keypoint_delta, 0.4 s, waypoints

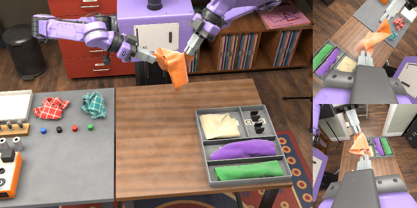R -36 808 997, 86 51 2, 10 -12 -99, 2. L 98 804 1029, -51 80 -32, -54 -1 84, 4. Base. Camera 1177, -2 72 69, 100 2 0

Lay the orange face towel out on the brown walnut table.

R510460497458551504459552494 L496538495476481503477481494 B500500500
